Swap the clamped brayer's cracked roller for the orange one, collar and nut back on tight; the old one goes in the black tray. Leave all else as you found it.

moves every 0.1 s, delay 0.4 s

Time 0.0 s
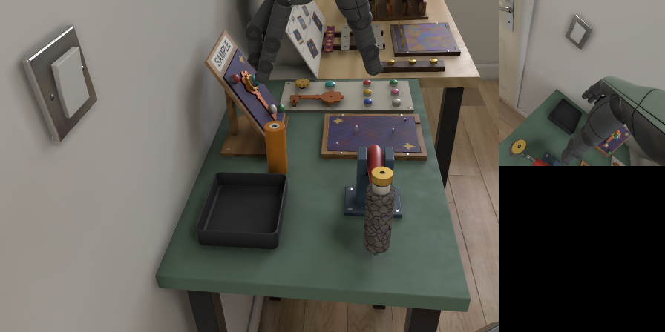C535 R516563388500600500400500510115t519487648i527625649m505626650r484626645e613559376

hold
B496500500
B485500500
B472500500
B461500500
B453500500
B450500500
B452500500
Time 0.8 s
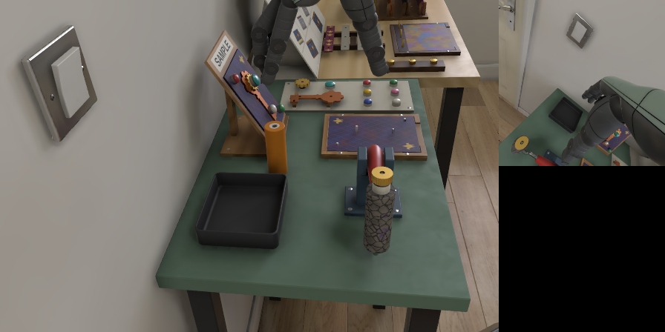C535 R521564387501600500400501510115t519487648i527625649m505626650r484626645e619559375

B457500500
B467500500
B480500500
hold
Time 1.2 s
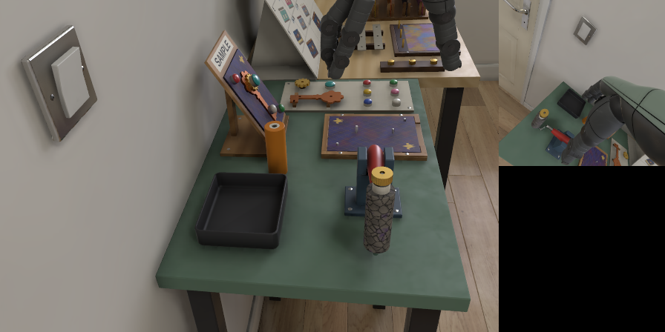C535 R544563385500600500400500510115t519487648i527625649m505626650r484626645e640559373

hold
B500500500
hold
Ri501500500m501500500r500485501
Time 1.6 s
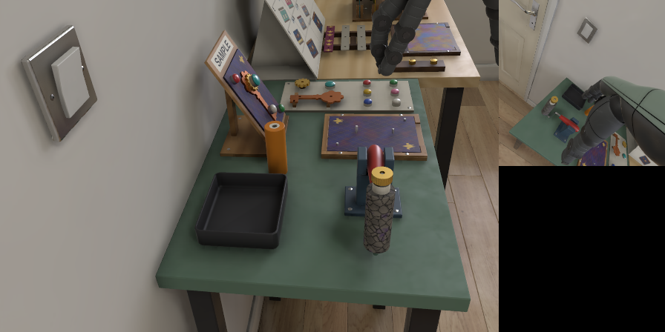C535 R554562384499600500401499510115t519487648i527625649m505626650r484626645e650559372

Ri502500500m502500500r500454492
Ri503500500m502500500r502428461
Rm502500500r503441442
Rr503472449
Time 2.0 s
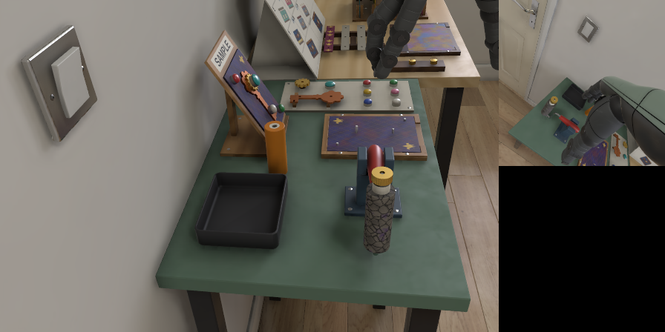C535 R553563384500600500400500510115t519487648i527625649m505626650r484623646e650559372

hold
Rr500499491
Rt500501500i500498501m500499500r500501495
R497502498500504500500t500504501i500493501m500496500
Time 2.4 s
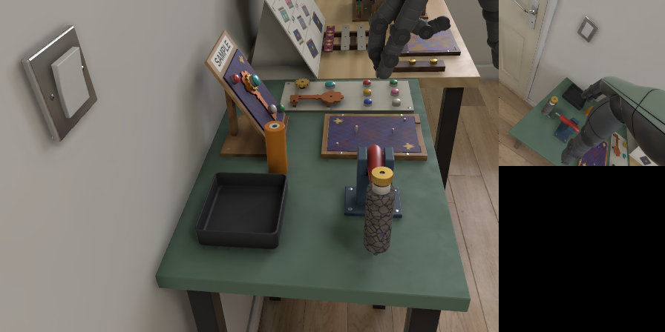C535 R553563384500600500401500510115t519487647i530625649m508626650r486548591e650559372

R494505495500510500500t500507501i500490501m500492500
R492507493500514500500t500509501i500489500m500490500
R491507492500515500500t500510500i500490499m500490500
R490508491501516500500t500510500i500490500m500490500
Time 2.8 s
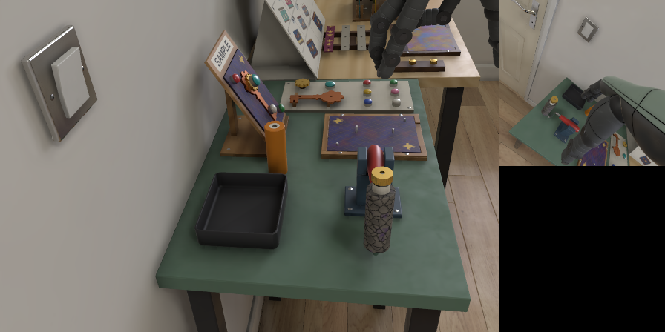C535 R553563384500600500401500513115t520489648i530622650m508624650r487548580e650559372

R490508491501517501500t500511500i500490500m500489500
R490508492500517501500t500511500i500490500m500489500
R490508492500516500500t500511500i500490500m500489500
R490508492500516500500t500511500i501490500m500489500
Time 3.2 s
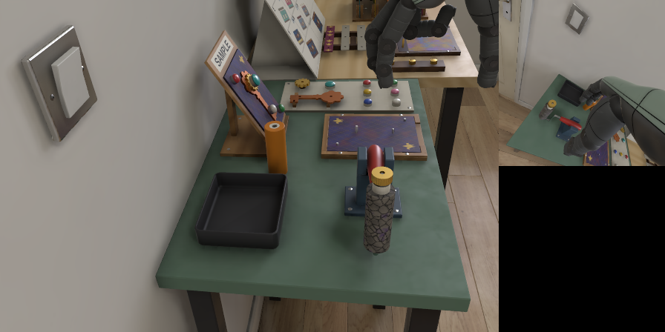C535 R549566380500600500406500535090t520501649i530607650m508612650r487549580e649559370

R491508492500517500500t500510500i500489500m500489500
R491509492500517500500t500510500i500489500m500489500
R490509492500516500500t500509500i500495500m500489500
R491510492500516500500t500509500i500495500m500495500
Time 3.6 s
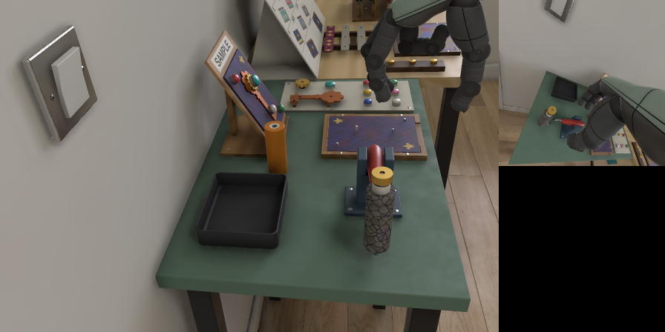C535 R545570376500600500419500558063t520514649i530595650m508597650r487549580e645558368

R491509492500517500500t500503500m500495500
R491510492500517500500t500503500
R491510493500516500500t500502499i500498499r500500499
R491510493500516500500t499500500i500499500
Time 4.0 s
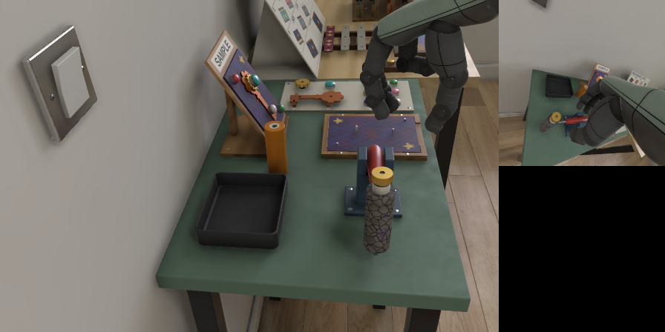C535 R541574373500600500436500577040t520526649i531585650m508585650r487549580e639557365

R492510493500516500500t500501500
R493510494500516500500t500505499i500498500m500497499r500500499
R493509495500514500500t500502500i500501500m500501500r500500501
R496506496500509500500i500501500m500501500r500500501
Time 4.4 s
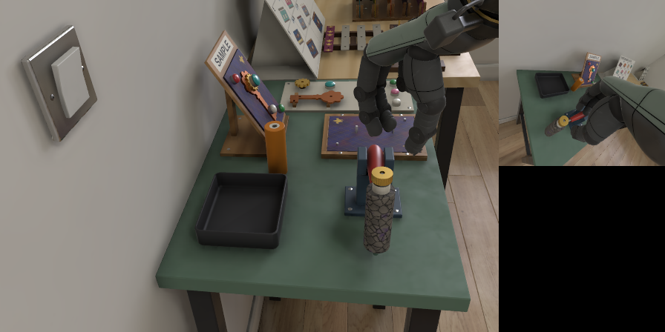C535 R537579369500600500459500591034t520529648i530582650m508582650r487549579e631554361

hold
hold
hold
hold
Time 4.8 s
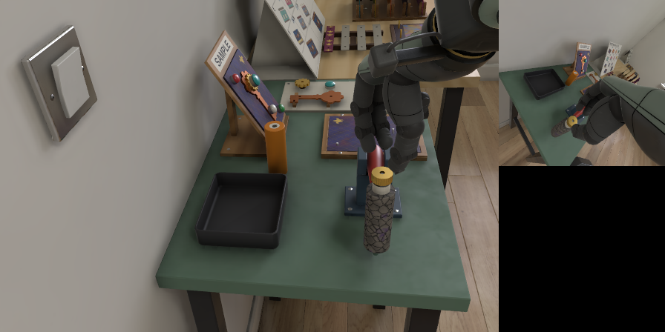C535 R534583367500600500478500598032t519531648i530582650m508582650r487549580e625551359

R499505500500503499500
R499510500500506499500t500504500i500498500m500498500r500500499
R499513501500508500500t500501500i500499500m500499500r500499500
R499514501500508500500t500503500i500498500m500499500r500500499
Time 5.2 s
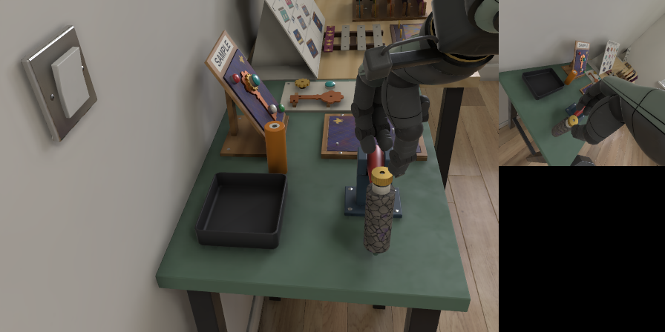C535 R534583367499600500478500598033t519530649i530582650m508582650r487549580e625551358

R499512500500506500500t500499500i501500500r500500501
R499508500t500501500i500499500m500499500
R500505500500501500500t500504500i500495500m500495500
hold
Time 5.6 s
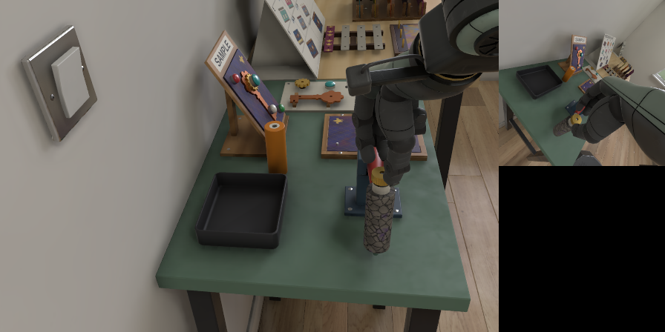C535 R534588367500600500489500599029t519532649i530581650m508581650r487548580e622550358

R500501500t500504500i500495500m500495500r500500499
Rt500504500i500495500m500495500
Rt500504500i500498500m501500500
Rt501510497i499495498m500496498r500500499
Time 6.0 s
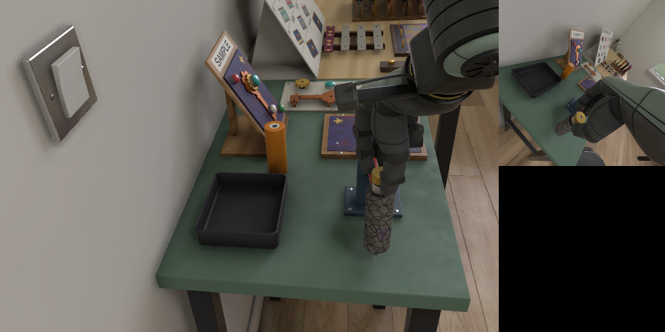C535 R533591367500600500492500600022t520536649i531577650m508577650r487548580e622550358

Rt502521492i498490496m499491495r500500496
Rt502524491i498488496m499488495
R500499500500498500500r500500496
R500499501500486501500t503524491i498487495m500488495r500500497
R501499501500474501500r500500497
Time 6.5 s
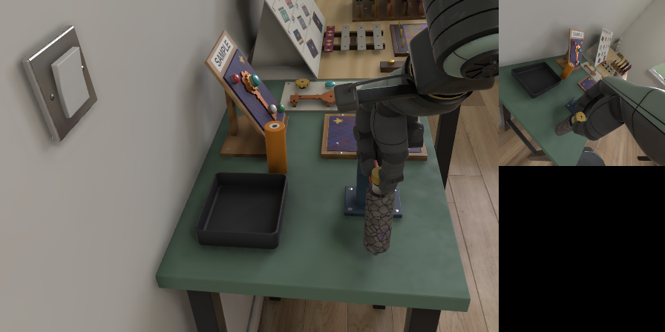C535 R533591367500600500492500600018t520538649i531574650m508575650r487548579e622550358

R501499500500469500500i498487496r500501497
R500499500500469500500
R499499500500469501500t496523491m500491496r500501497
R499499500499468501500t494522492m500492497r500501497
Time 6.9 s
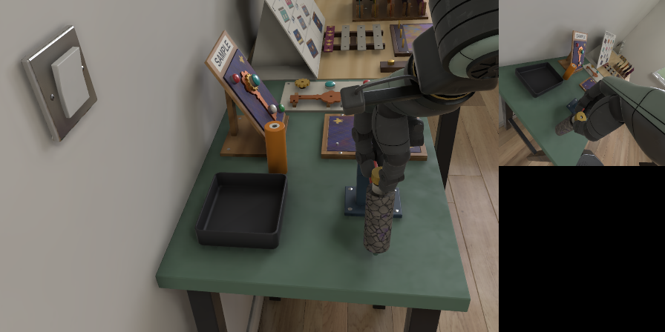C535 R534591367500600500477500597015t521539648i531574650m508573649r487548574e628553360

R499499500499467500500t493520493i498488496m500494497r500501497
R499500500500467501500t493517494i498490496m500494497r500501498
R500500501500467501500t496515495i499492497m501494497r500502498
R500500502500467500500t499514496i499494498m501494498
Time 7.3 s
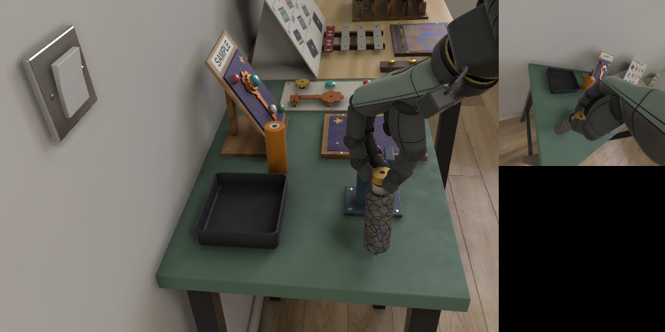C535 R534591368500600500435500576014t525540648i531574650m507572648r487550570e640557364

R500500502499468500500
R500500501499469500500
R500500501500469500500
R500500501499469500500
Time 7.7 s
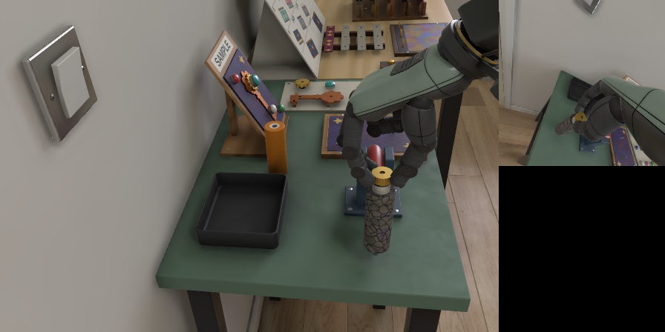C535 R534591367500600501406500534016t518539648i531573649m508574649r487552567e646558368

R500500501499469500500
R499500502499468500500t501514496i499495499
R499500502499466499500m500494498
R499500501500464499500
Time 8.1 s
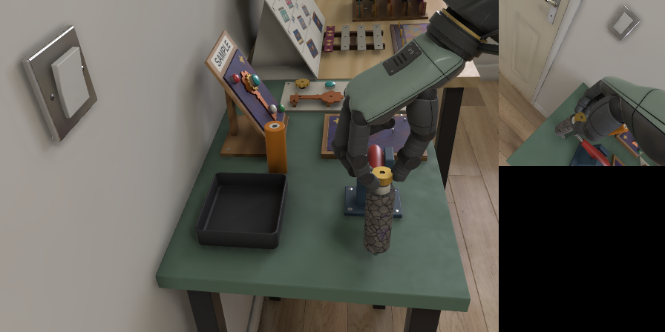C535 R534591368500600501401500486016t518538648i531573649m508574649r487552567e645558371

R499500501500463499500
R499500501499461499500
R499500501499459499500t499510497i499496498m500496498
R498500500500457499500t500504499i499498499m500498499
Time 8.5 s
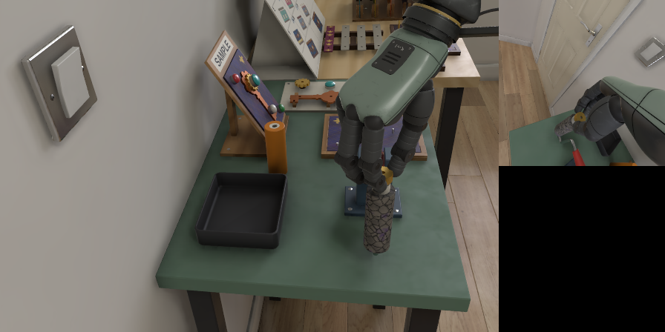C535 R534591368499600500420500440017t520538648i531573650m508574649r487552567e635555375

R498500500500455498500t500499500i500501500m500501500
R499500500500478498500
R500500500500515498500t499499500m500501500
R502500500500538499500i499500500m500502500
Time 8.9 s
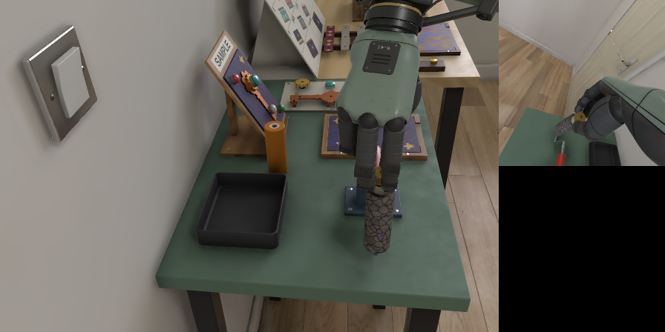C535 R534591368498600500469499405017t520538648i532574650m508574649r487552567e619548380

R503499500500543500500t499498500i500501500m500502500
R502500499500543500500m500502500
R501501499500540500500
R500501499500538500500i500501500r500499501
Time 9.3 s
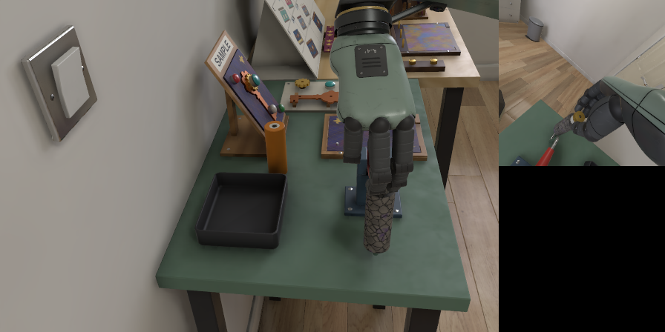C535 R533591368500600500478500402020t520536649i532576650m508575649r487552567e620549380

R501501499500536500500r500498506
R502501499500534500500i499501500
R501501499500533500500r500499506
R500501499501532500500m500501500r500499506
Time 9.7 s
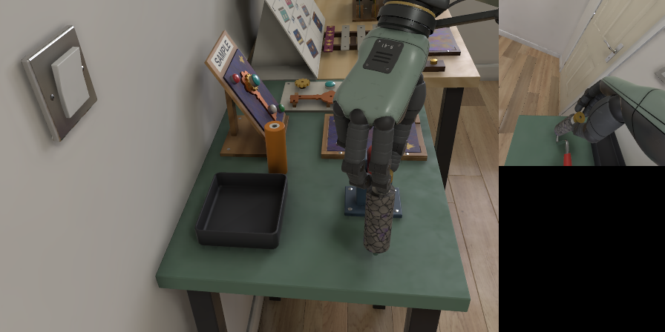C535 R533591368500600500425500434024t520534649i532577650m508577649r487552567e636556375

R500501499501531500500r500499505
R500501499501531500500r500499504
R501501499501531500500
R501501499500531500500
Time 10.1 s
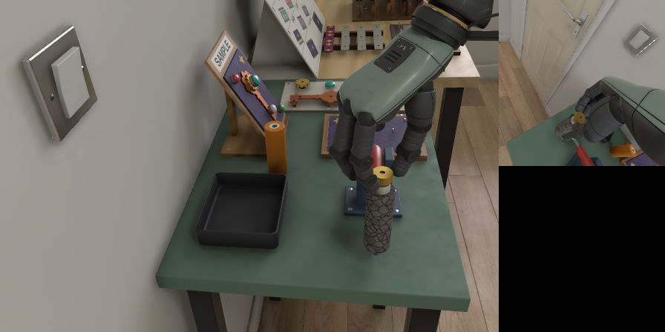C535 R534591368500600499402500481025t519534649i531578650m508578649r487550574e645558371

R500501499500532499500r500500501
R500501499501533499500
R500501499501534499500
R499501499501536499500
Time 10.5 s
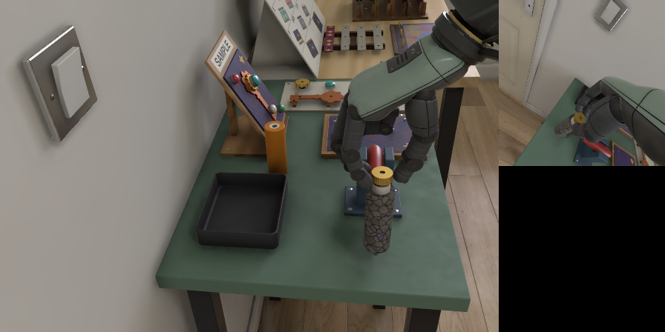C535 R534591368499600500404499528025t519534649i531578650m508578649r487549579e646558368

R499501499501537499500t500501500i500498500
R500500500500539499500t500504500i500495500m500496500
R500500500500542499500t500505500
R500500499501526498500m500496500
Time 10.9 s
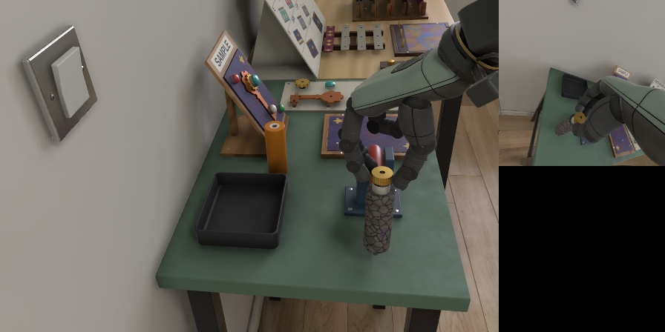C535 R534591368499600500431500572025t519534649i531578650m508578649r487549579e638556364

R500500499501492498500t501504499i499498499m500499500
R501500500500467499500t502513496i499493497m499494497r500500497
R502499501500460500500t503521493i498489496m499490495
R502500501500461500500t502519494i499490497m499491496r500500496
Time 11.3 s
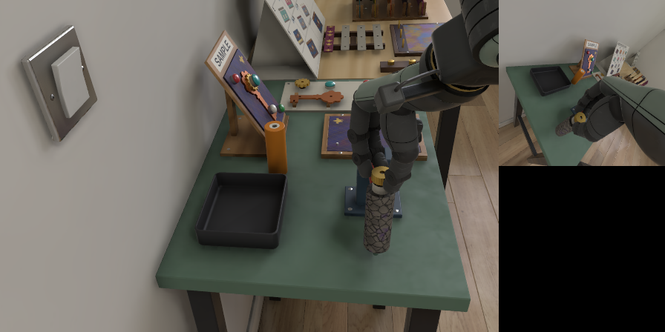C535 R533591367498600500482500598020t519536649i531574650m508576650r487549579e625551359

R501500501500463500500t500519494i498489497r500500497
R501499501500465500500m500492497r500500497
R501499501500466500500i498490497r500500497
R501500501499467501500t499517495m500493498r500501497
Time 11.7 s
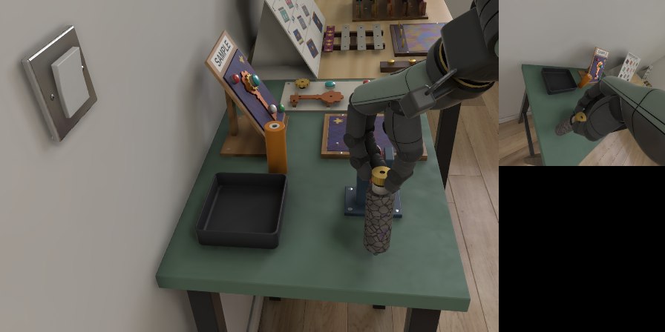C535 R534591367500600500440500580016t521539648i531573650m508574649r487549577e638556363

R500499501499468501500t499516495i498491497r500501497
R500499502500469500500t499515495i499492497m500494497r500501497
R500500502500469500500t499514496r500501497
R500500502500469500500t499513496i499493498m500495498r500501497
